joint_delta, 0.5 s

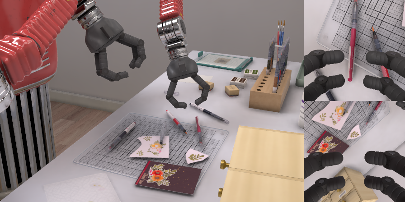R joints 82 12 -70 122 52 -102 32, 450 76 977, 50 27 -82, 29 84 46, 25, tips 18 -21 131, 18 20 131, -18 20 131, -18 -20 131. L joints -53 120 33 123 64 -39 106, 502 294 817, 41 -15 -90, -77 -58 -26, 25, tips 18 21 130, 18 -20 131, -18 -20 131, -18 20 130. Torso joints 361. Camera 1033 -652 1304, -53 75 -40, 81 58 -1

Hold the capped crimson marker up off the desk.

R500500500500500500500501t500499499i500500500m500500500r500500500 L493601497392755450333501t500500500i500500500m500500500r500500500
